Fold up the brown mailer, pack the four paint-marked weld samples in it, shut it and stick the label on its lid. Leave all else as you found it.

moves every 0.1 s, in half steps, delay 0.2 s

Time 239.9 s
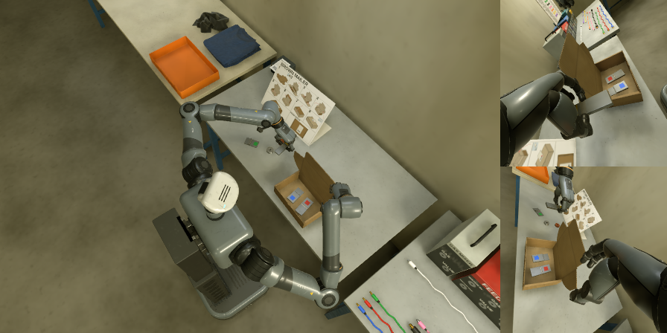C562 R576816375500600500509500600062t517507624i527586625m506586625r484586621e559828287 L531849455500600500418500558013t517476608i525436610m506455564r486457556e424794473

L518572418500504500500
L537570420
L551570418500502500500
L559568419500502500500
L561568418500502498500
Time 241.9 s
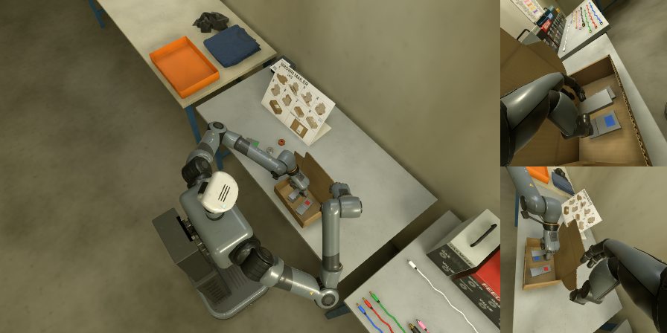C562 R576816375500600500509500600062t517507624i527586625m506586625r484586621e559828287 L553885412500600500420500560013t518476609i525436610m506455564r486457556e455826465

L528548463e534526471
L512556483e515526478
L503554493
L500548498
L500536500
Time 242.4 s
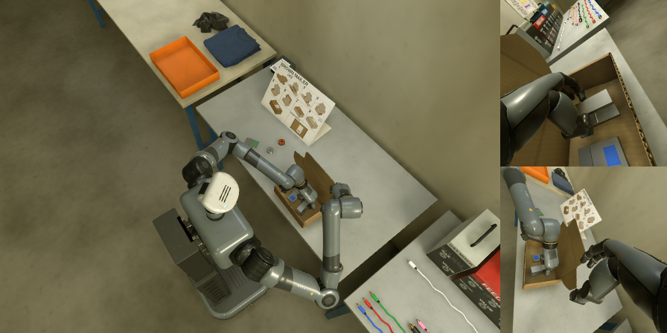C562 R576816375500600500509500600062t517507624i527586625m506586625r484586621e559828287 L560898404500600501420499561013t518476609i525436610m506455564r486457556e463833457

L500528498
L500514498
hold
hold
L498504500
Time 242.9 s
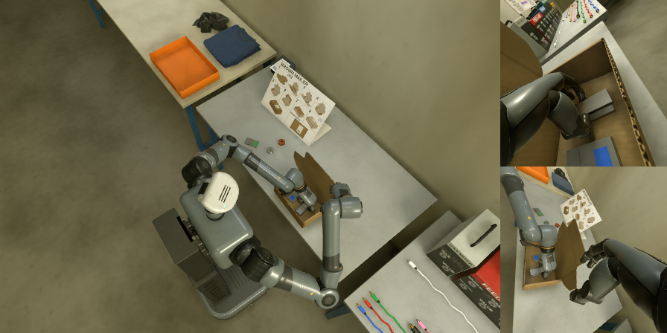C562 R576816375500600500509500600062t517507624i527586625m506586625r484586621e559828287 L561904404501600500420500561014t518476608i525436610m506455564r486457556e463836456

Lt501494498i499511495
Lt500498499i499504498
L498500500t500501500i500499500
L498498500t500502500i500499500
L498494500t500503500i500499500
L500484500t500503500i500498500
L500468500t501505499i501493499m500500502r500501502
L498438500t500504499i501492499m500501506r500501505
L500410500t500501499m500500506r500502506
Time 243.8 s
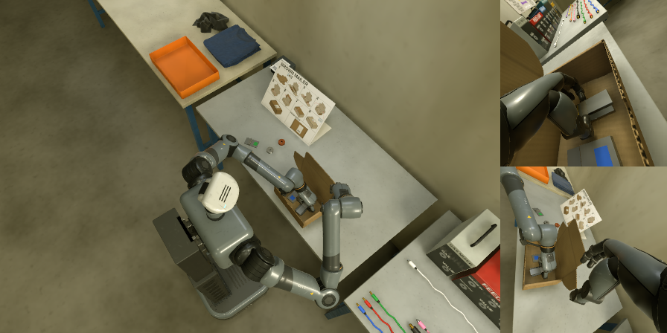C562 R576816375500600500509500600062t517507624i527586625m506586625r484586621e559828287 L560901404500600501420500560019t517480609i526433610m506455564r486457557e463834457

L500396502i500498500m500500506r500502506
L500402500m500500506r500501505
L500438498
L500478500r500500502
Lm500500501
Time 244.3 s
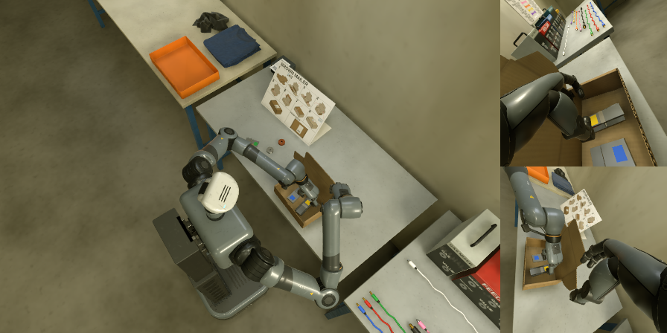C562 R576816375500600500509500600062t517507624i527586625m506586625r484586621e559828287 L560878404501600501420500560024t518482607i526426609m506456573r487460565e463826462

Lr500500501
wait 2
L500500498
hold
L498500499
hold
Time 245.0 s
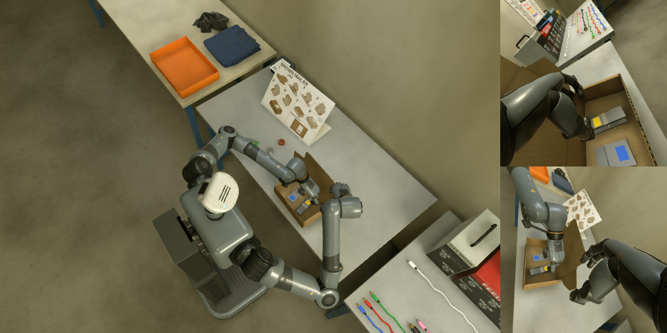C562 R576816375500600500509500600062t517507624i527586625m506586625r484586621e559828287 L560877404500600501420500560024t518481607i526426609m506456575r487460567e463826462

hold
L500500500
L499476502500498500500t499505502i500495501
L493434506500496500500t500507504i501493504
L474428522500486500500t500507504e475466524
L447462545500470500500e433476532
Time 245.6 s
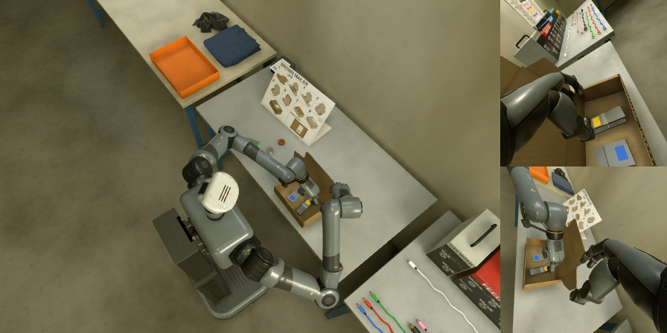C562 R576816375500600500509500600062t517507624i527586625m506586625r484586621e559828287 L560873404500600500420500560027t517484609i527423610m506456575r487460567e463823463

L425500565500458500500i500499501e400492529
L413518576498452500500e383502519
L407528579499450502500e377498510
L409530579500448502500e380488503
L409528579500448502500
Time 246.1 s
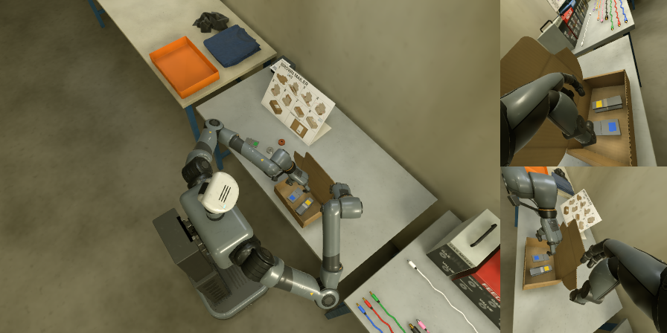C562 R576816375500600500509500600062t517507624i527586625m506586625r484586621e559828287 L543868419501600500405501530035t517489612i527419614m506456575r487460567e437820469

L409528579500448502500
L412530582500448502500
L419530585500450500500
L429530590502450500500
L439530598502448501500
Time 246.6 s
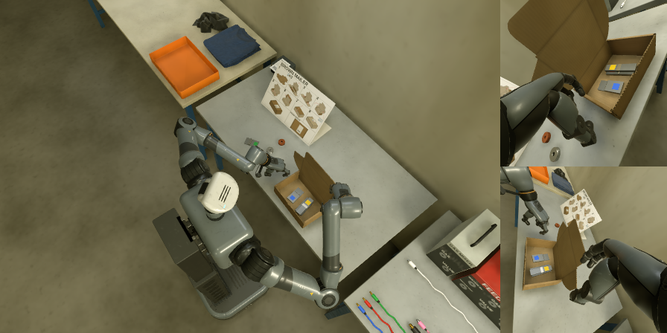C562 R576816375500600500509500600062t517507624i527586625m506586625r484586621e559828287 L519876440500600500402500482035t517489612i527419614m506456575r487460567e408811466

L449528606500448502500e467464489
L456528613500448502500e478474493
L463528613500448502500e491490496
L465528613500450500500
L463528615502450500500
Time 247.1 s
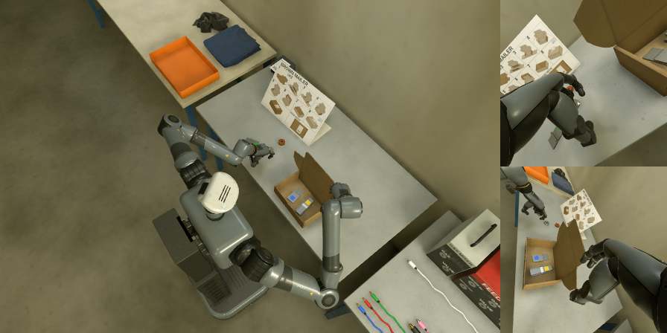C562 R576816375500600500509500600062t517507624i527586625m506586625r484586621e559828287 L504883468500600500421500439035t517489612i527419614m506456575r487460567e400803463

L463528613502448501500
L463526613500448502500
L465526615500448500500
L473520588502460500500
L487512542
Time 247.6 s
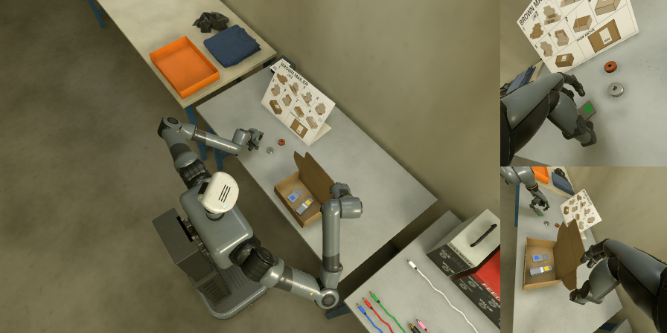C562 R576816375500600500509500600062t517507624i527586625m506586625r484586621e559828287 L494890499500600499458499409035t517489612i527419614m506456575r487460567e400809463

hold
L499498496500500502500
hold
L500500500500500500500
L498516499
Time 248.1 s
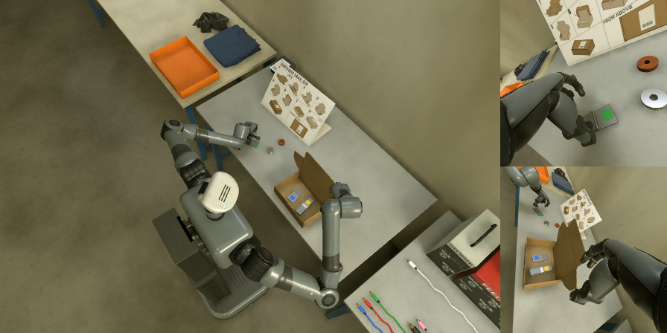C562 R576816375500600500509500600062t517507624i527586625m506586625r484586621e559828287 L491892507500600500471500404035t517489612i527419614m506456575r487460567e401811463

L490542494502498500500e501520496
L488556493
L493546497
L497540497
L500536498
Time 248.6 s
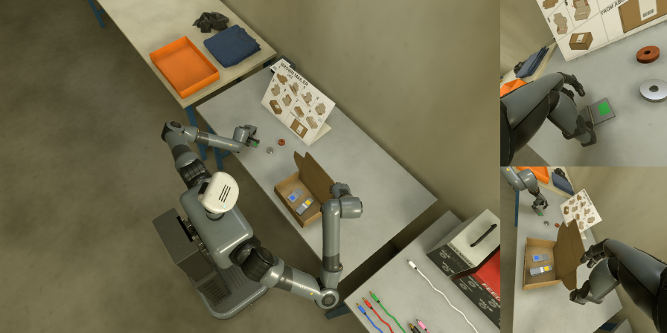C562 R576816375500600500509500600062t517507624i527586625m506586625r484586621e559828287 L489901506500600500472500404035t517489612i527419614m506456575r487460567e402816462

L500526500
hold
L498512499t500500501
hold
Li500499501
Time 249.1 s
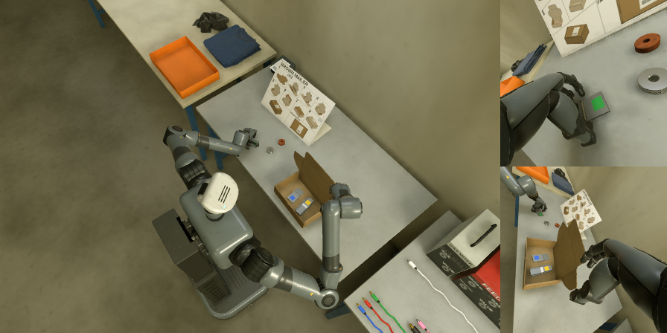C562 R576816374500600500509500600062t517507624i527586625m506586625r484586621e559828287 L489906506501600501471501404035t517489611i527419613m506456575r487460567e402820461

Lt500494496i500505496
L498510500
L498510500
L500506500t500502501i500504499
Li500505500
hold
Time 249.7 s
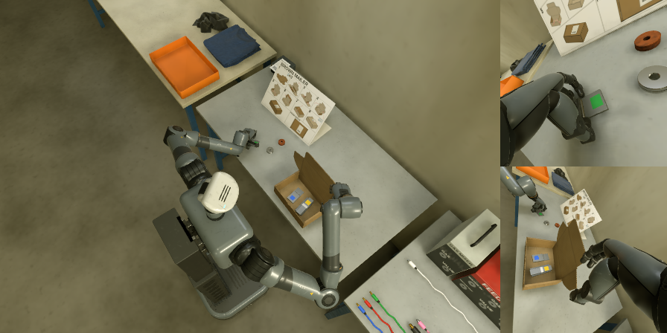C562 R576816375500600500509500600062t517507624i527586625m506586625r484586621e559828287 L489907506500600501472501404027t517483608i527424609m506456575r487460567e402820461

Lt500499499i500501500
Lt500495499i500503499m500500499r500500499
Lt501490498i500507497m500500497r500500497
Lt501489498i499510496
Li499509497m500500497r500500497
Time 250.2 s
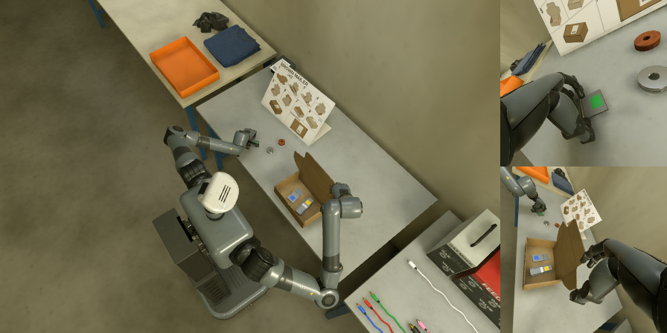C562 R576816375500600500509500600062t517507624i527586625m506586625r484586621e559828287 L489907506500600501471501404024t517482607i526428608m506456573r487460566e403821461

L500498500t501490498i499510497m500500497r500500497
L500490500t501489498m500500497r500500497
L500482500m500500497r500500497
L500472500t501489497i499511496m500500497r500500497
L500464500
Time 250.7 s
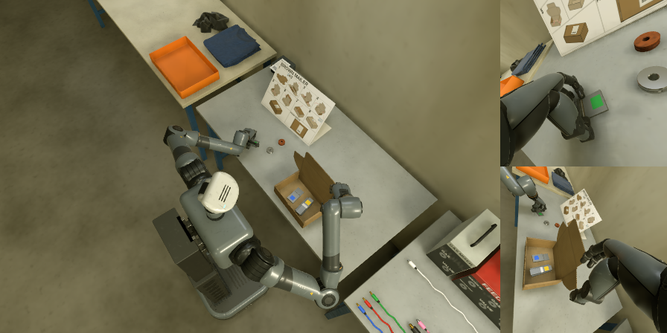C562 R576816375500600500509500600062t517507624i527586625m506586625r484586621e559828287 L489906506500600500471500404023t517481608i526428609m506456569r487460561e402819461

L500454500t502489497m500500497r500499498
L498446500
L500452500
L500474498m500499498r500499499
hold
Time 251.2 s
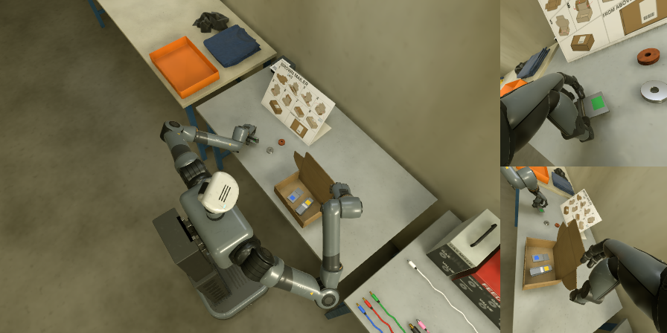C562 R576816375500600500509500600062t517507624i527586625m506586625r484586621e559828287 L489894506500600501471501404022t516481608i526428609m506456565r487459558e400811462

hold
hold
L511464485500510500500e499464506
L522432464500522500500
L544440434500540500500
L561472408498556500500
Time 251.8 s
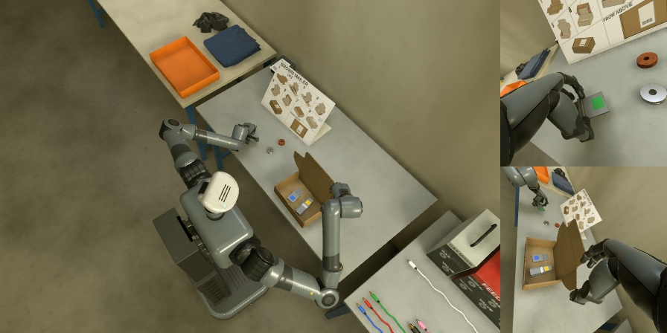C562 R576816375500600500509500600062t517507624i527586625m506586625r484586621e559828287 L491888504500600501467501406023t516481608i526428609m506455563r487458557e399804463

L568484396498564500500
L569488398500566500500
L570488395500566498500
L568486396498566499500
L570486393498566499500
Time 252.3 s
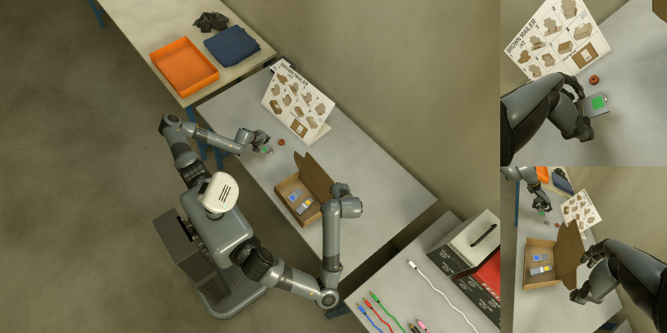C562 R576816375500600500509500600062t517507624i527586625m506586625r484586621e559828287 L507882479499600501423500436023t516481608i526428609m506455563r487458557e403805465

L570486393500566498500e551524517
L568486396500564500500
L568486396498566500500
L569488398498566500500
L570486395498566499500
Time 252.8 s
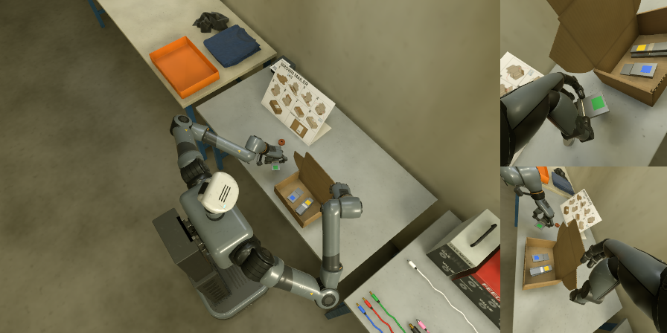C562 R576816375500600500509500600062t517507624i527586625m506586625r484586621e559828287 L526878451500600501400500492023t516481608i526428609m506455563r487458557e417813469

L568486396500564498500
L565492401500562500500
L554516416498552500500
L539536440498538500500
L519530469500520498500
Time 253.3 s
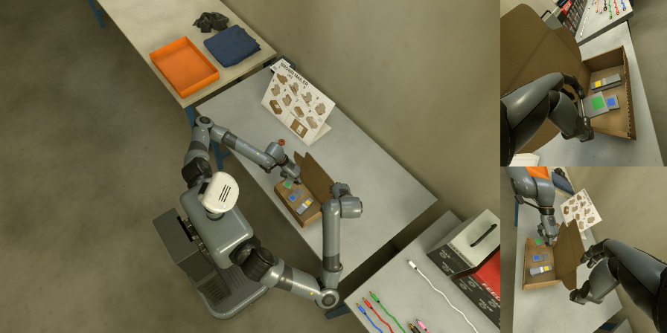C562 R576816375500600500509500600062t517507624i527586625m506586625r484586621e559828287 L544876424500600501413499549023t516481608i526428609m506455563r487458557e443819469

L504510491500506498500
hold
hold
hold
hold
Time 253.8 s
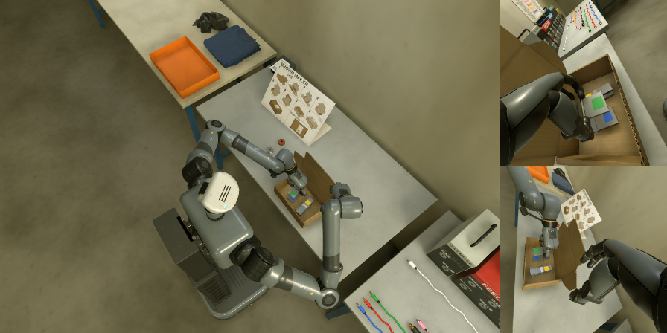C562 R576816375500600500509500600062t517507624i527586625m506586625r484586621e559828287 L548882418500600500420500560023t517481608i526428609m506455563r487458557e448822468

L500532502
L499566502500498500500
L496572501
L498562500
L500552500
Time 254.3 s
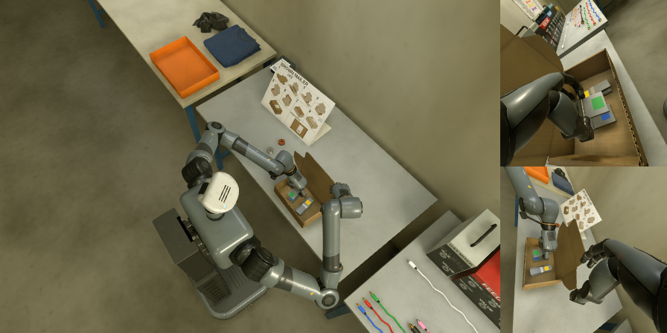C562 R576816375500600500509500600062t517507624i527586625m506586625r484586621e559828287 L548891418500600500420500560023t517481608i526428609m506455563r487458557e448826466

L500540498
L500530500
L500524500
L498514500t503489497r500499499
hold
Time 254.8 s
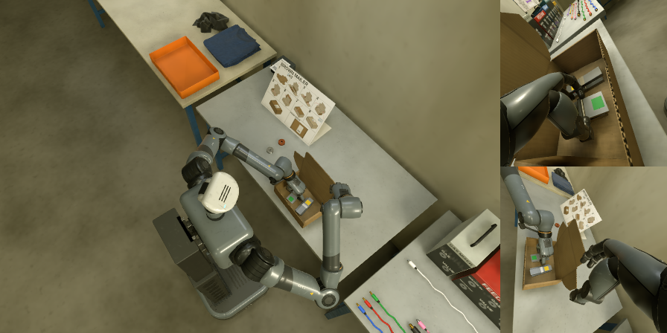C562 R576816375500600500509500600062t517507624i527586625m506586625r484586621e559828287 L548903418500600500420500560023t517481608i526428609m506455563r487458557e449831463

L498510500
hold
Lt502492498i499509497
L498506500t501497499i500503499e500496502
L498500500t500501500i500499500e501492504
L498498500t500502500
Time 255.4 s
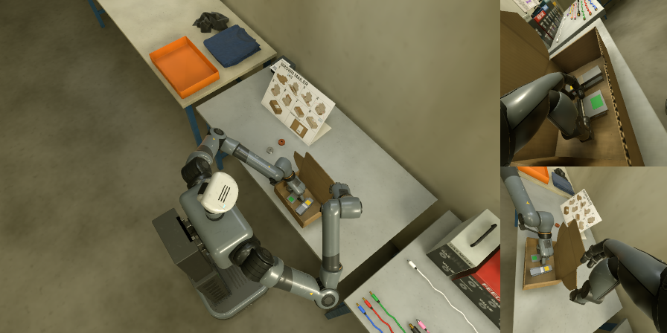C562 R576816375500600500509500600062t517507624i527586625m506586625r484586621e559828287 L548903418500600500420500560023t517481608i526428609m506455563r486457556e449831463

L498494500t500503500i500498500
L498484500t500503500i500497500
L500468500t500505503i500493502m500501503r500501503
L500440500i500494503m500500506r500502506
L500414500m500499507r500503507
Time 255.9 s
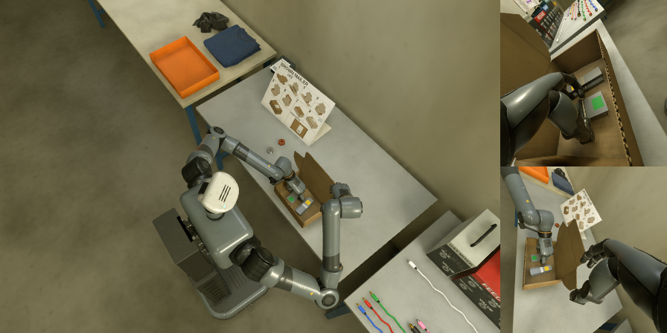C562 R576816375500600500509500600062t517507624i527586625m506586625r484586621e559828287 L548899418500600500420500560029t517485608i527424609m506455564r486457557e448829464

L500402500m500500506r500501506
L500408500m500501505r500500504
L498442500m500501504r500500503
L498480500
L500498500
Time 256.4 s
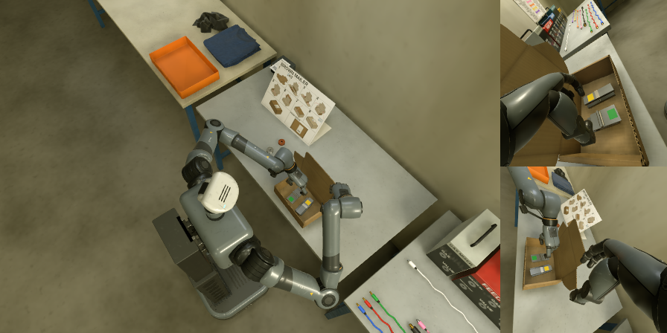C562 R576816375500600500509500600062t517507624i527586625m506586625r484586621e559828287 L548878418500600500420500559033t517488611i527420612m506456573r487459565e447819469

hold
hold
Lt501501502i500497504m500500504r500500501
Lt500508509i501489511m500497521r500502513
Lt500518512i502480512m500476542r500489539
Lt500521508i501482507m500445543r497454552
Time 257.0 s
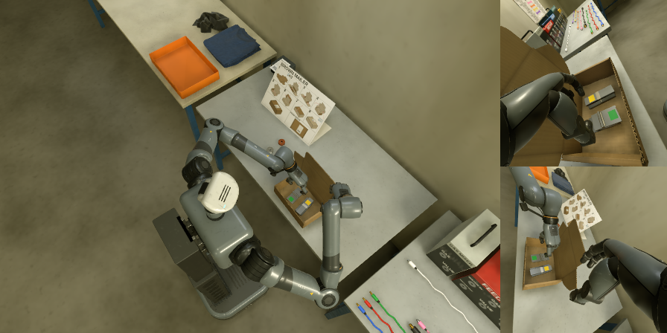C562 R576816375500600500509500600062t517507624i527586625m506586625r484586621e559828287 L547877418500600500420500559035t517489612i527417615m506456577r487460567e447819469

Lt500516502m500447527r495436539
Li501495499m500464508r495446515
Lt500504499m500483500r498476500
Lm500491500r499490498
hold
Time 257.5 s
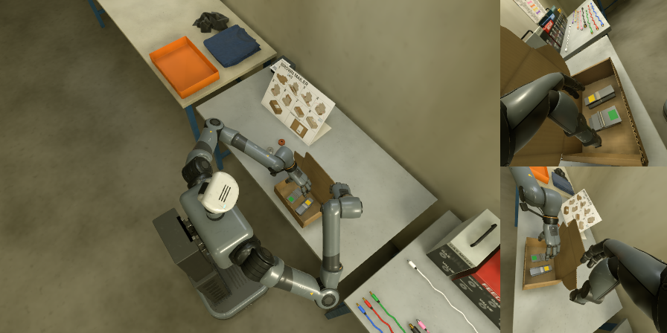C562 R576816375500600500509500600062t517507624i527586625m506586625r484586621e559828287 L548877418500600500420500559096t516512622i529395624m506400625r483399622e447819469

Rt500495500i500505500m500505500r500505500 Lm500498500
Rt500490500i501510500m500510500r499510500
Rt500485500i501515500m500515500r499512500
Rt500484498i501515499m500516500r499515500
Rr499511500
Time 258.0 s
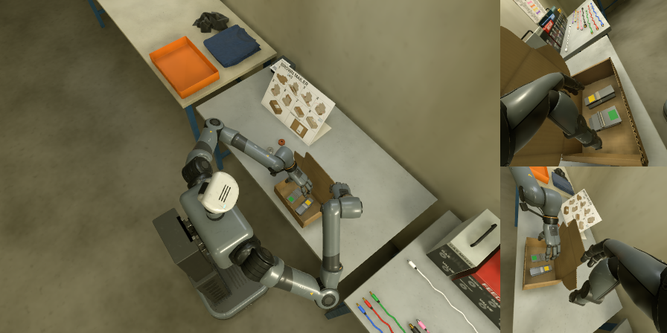C562 R576816375500600500509500600076t517501624i528593625m506593625r483593621e559828287 L548877418500600500420500559096t517513621i529394623m506393625r482393621e447819469

Ri500504499r499507500
hold
Rr500501500
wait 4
R501522504501476487500t500502501i500498501m500498500r500497500 L486460528508518492500t500492502i500502501m500503500r500503500
R503542505502450475500t500504501i500496501m500496499r500495500 L472422558519536485500i500504501m500505499r500505500
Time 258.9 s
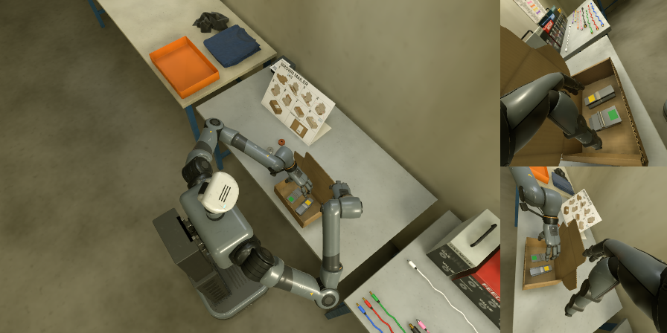C562 R576816375500600500509500600096t517487622i529606624m506607625r482607621e559828287 L548877418500600500420500559096t517513621i529394623m506393625r482393621e447819469

R502550508501440471500t500505502i500496501m500496500r500495500 L467406569522542480500t500494502i500504501m500505500r500505500
R502552508501440471500t500506501i500495500m500495500r500495500 L465408570521542483500i500505501m500505500r500505500
R503554505502440473500t500505502i500497501m500499501 L465408570523542482500t500496501i500502501m500500501
R507552504502440473500t500515503i499491502m500495501 L467406571523542482500t500491501i500504501m500501500
R505552505501440471500t500503501i500498501m500499500 L467408569523542484500t500499500i500501500
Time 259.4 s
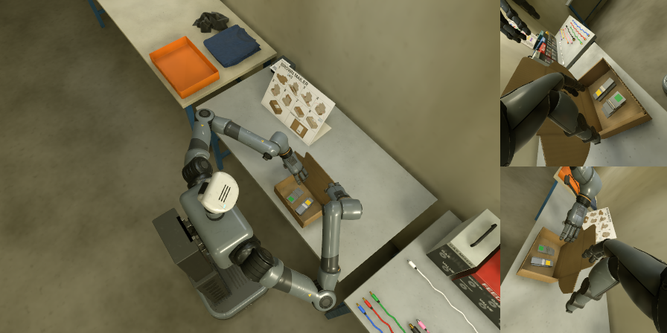C562 R578827377521597507464501593090t517494624i528599625m506601625r483600621e555832285 L541857434517598514442498582090t517506624i528400625m506399625r483400621e434801474

R505548505502444473500t500509501i500495500m500497499e489514498 L468414567521540485500t500495501i500504501m500503500
R502530501502464483500t500514501i500492501m500496500 L479446542512524491500t500505499i500499499m500502500
Rt500517500i499491500m500495500 L491480516503510497500t500504499
Rt500489498i501506499m500502500
R502500500t500482497
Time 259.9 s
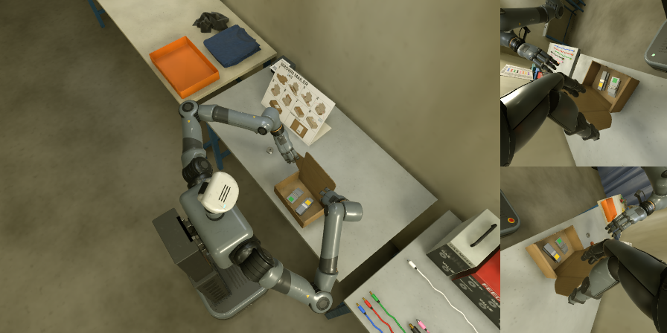C562 R579838378534591522428510569067t517509626i527590627m506596625r483599621e553835284 L534837449535591522468490594083t517502624i528403626m506401625r483401621e425791473

R501504504498496499500t500487498i501505499m500497500r500497500 L504502499502504501500t500497500i500502500m500502500r500503500
R505518521488472493500t500503499i499493499m500489500r501492500 L519518495512526507500t500491500i499508500m500508500r501509500
R509536541478446487500t500510500i499491500m500488500r501488500 L539538493521552512500t500488500i499512500m500512500r501512500e592538507
R521550555476434485500t500510500i499491500m500488500r501488500 L559550497524562515500t500489500i499511500m500512500r501512500e617540500
R529554555476438487500t500509500i499490500m500488500r501488500e533476581 L564554502522560515500t500489500i499511500m500512500r501512500e617532491
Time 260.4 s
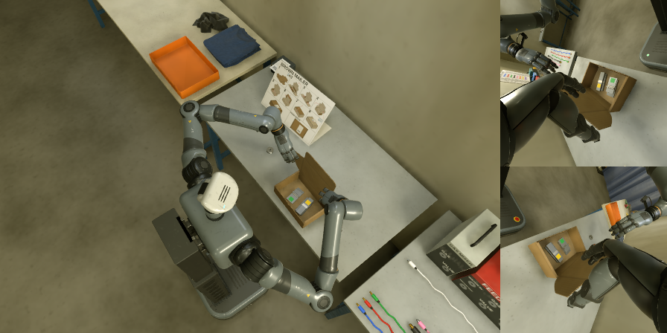C562 R579841381535591522420517557072t517502624i528591625m506591625r483594621e557832290 L537840448535591522482483597076t517499624i528407625m506406625r483407621e436796474

R524558540484460491500t500509500i499491500m500488500r501488500 L546558504515540511500t500489500i499511500m500512500r501512500
R515562521492482494500t500508500i499491500m500495500r501494500 L526560504509518504500t500495500i499507500m500507500r500505500
R506560507499494496500t500508500i500495500m500496500r500495500 L509560502504506499500t500496500i500502500m500501500r500504500
R499556502502502500500t500502500i500495500r500497500 L500558498500498498500t500501500i500502500m500502500r500502500
R490536502509522504500t500503500 L498538490492478494500t500497500i500504500m500504500r500503500
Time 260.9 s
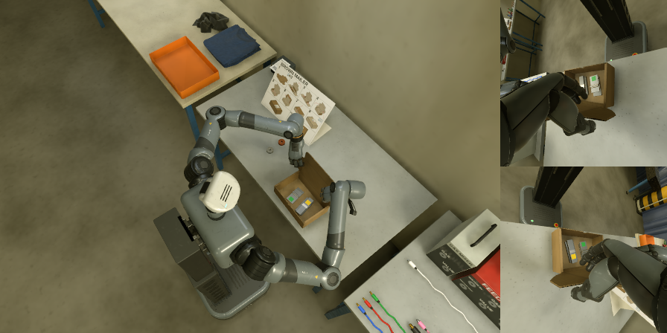C562 R586857392534592521407530520044t517515624i526577625m506576625r485577621e561830303 L549856449534592522521470593046t517485624i526422625m506422625r485423621e454804472

R484518502516540509500t500504499i500496499m500499499r500499500 L496518482486460491500t500498500i500502500m500501500r500504500
R481502498519544510500t501511498i500493498m500498499r500498500 L489500480483456490500t501490499i500504499m500501499
R481496496517544510500t502512498m500497499 L485494481483458490500t502483498i500507499m500502499
R482492500519548510500t502506499i500497500m500499500 L488494482483454488500t502482497i499508499m500504499r500503499e446492506
R482490502521552512500t501503500i500498500m500497500r500498499 L492492481481450488500t502484497i499508499m500506499
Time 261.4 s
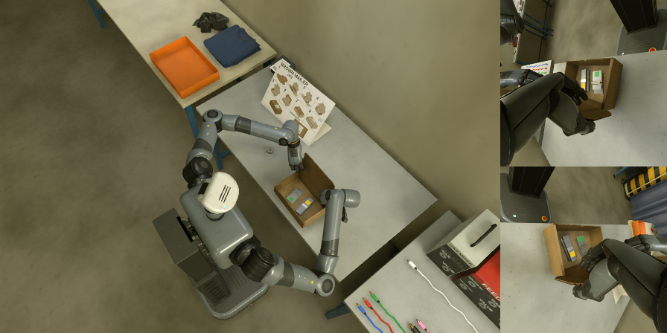C562 R582863391534592522413521545033t516522623i526570624m506573624r485577621e555838295 L547862446534591522494479597040t516482623i526427624m506424624r485426621e445807472

R479490505523554511500t501500500i500499500 L495490477480448486500t501492498m500506499
R475490508521556512500t501499500i500500501m500499500r500499499 L496490472480446486500t501497500i500502500m500504500
R474490512521554512500t502499500 L499490469480448486500t501500501r500500501
R475492518521548510500t502500500i500502500 L504492466481452488500t501501501i500499501
R477496524516540509500t502501501e457538510 L510494465483460490500t501510501i501491501m500494501r500497501
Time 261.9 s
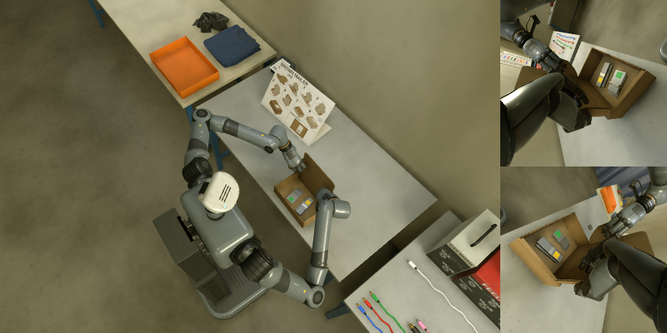C562 R576861392534592521444502583031t515521623i525568624m506570624r485576620e544847287 L546861441534591523448498585021t516471622i525435623m506432623r485429620e433807473

R478496530512530507500t501501500r500501501 L517496467488470491500t502510501
R485498522 L512498479t502508500r500498500
L504498493
R499502502500500500500t502502500i500501501r500501500
R498502500 Lt502497500
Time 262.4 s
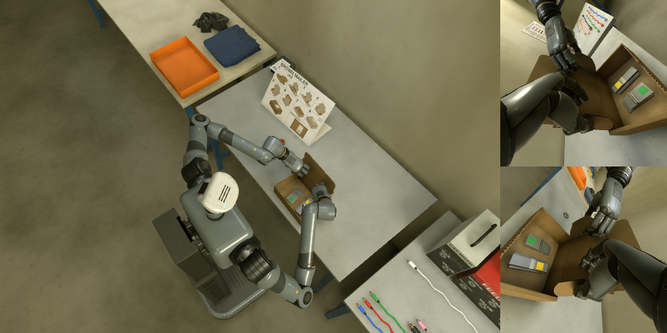C562 R572860398534591522468489594035t515518623i526569624m506570624r485574621e537853290 L549860434534591522428511568042t516485624i526427625m506426624r485426621e432814471

Lt502496500
R497500505 L501500498t502494500
R491500516498494499500 L511500485502504501500t502494499
R485502526495486497500 L519500475505512503500t501493499
R484504528490476494500 L521502475509524504500
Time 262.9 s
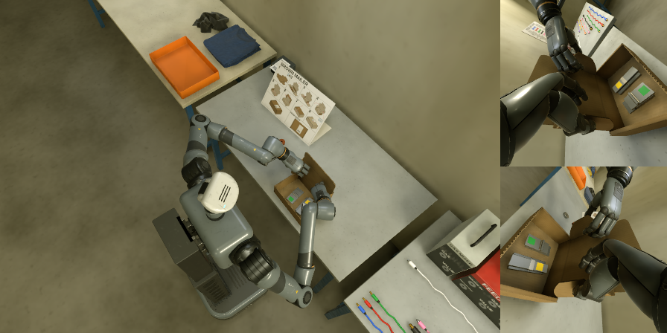C562 R571860398534591522468489594037t516517624i526570625m506570624r485574621e538853291 L549860433534591522428510569042t517485624i526426625m506426624r485426621e434815471

R488502517488472494500 L510502481512528506500t501494500
R493494487t501504500i500503500m500503501r500499500 L484492500t501494500
R500478457500498500500i500504500m500504501r500499500 L461478517500502502500t500494500
R505454441502506501500 L449456528498494499500
R509432440504508501500 L450432534498492499500
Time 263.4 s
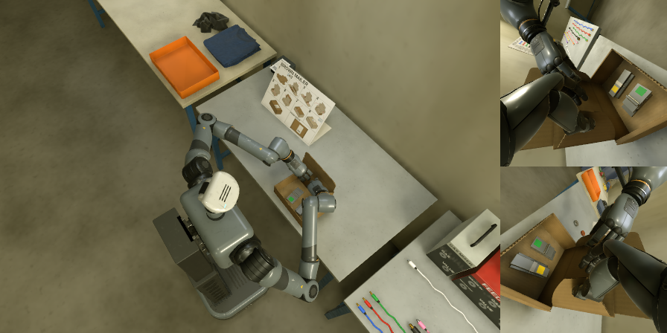C562 R569860400534592522453497588037t517518624i526572625m506572625r485574621e542850291 L550859430534591522440503580037t518480624i526426625m506426624r485426621e436810472

R512414444505510503500 L455414535496488499500t499499500
R512414454503512503500e512484489 L466414529496488499500t499502500
R507446476t499500500 L481448515t499503500
R503482493 L495484505t500503500
Rt500499500 L501498504t500502500
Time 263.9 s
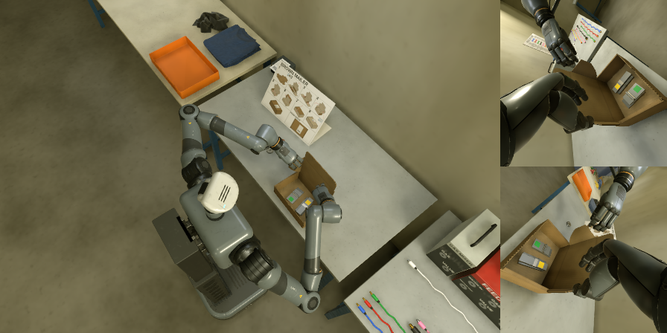C562 R571841386534591522460493591037t517520624i526574625m506574625r485574621e544846285 L538840437535591522434507574035t517478623i526426625m506426624r485426621e422794472

hold
L500500500
hold
R498500499
hold
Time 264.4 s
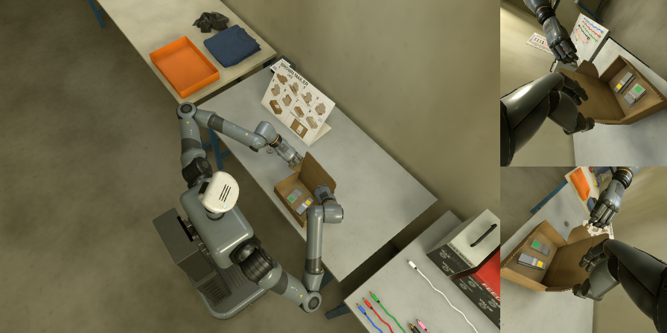C562 R571840386534591522460493591038t517519624i526574625m506574625r485574621e544846285 L538839438534591522434507574037t517480623i526426625m506426624r485426621e422794472

R500500500
hold
hold
R499462523506524507500t500502500i500498500m500499500r500498500 L507504529480484503500t500504500i500496500m500496500r500496500
R500428545511550514500t500506499i500496499m500498499 L516508558461468507500
R501424557514558515500t500502500i500498500m500498500 L519512572455462508500t500504500
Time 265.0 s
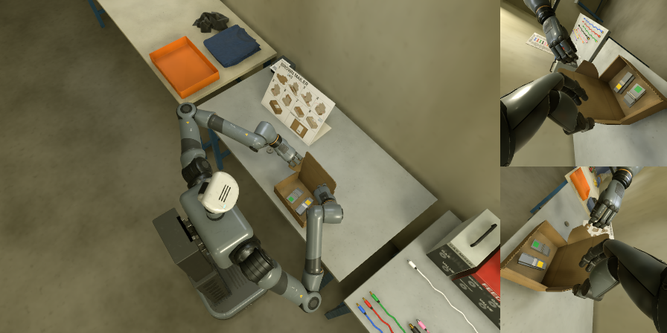C562 R571839386534592521462493592038t517519624i526574625m506574625r485574621e545846287 L538839438534592521433508573037t517480623i526426625m506426624r485426621e421794472

R501438559514558515500m500499500 L519514574455462508500
R501454557514558517500 L519514572455460508500
R502472553514558517500 L518512568457462508500
R502484553514558515500 L516512568457462508500
R501490555514558515500 L516514568455462508500
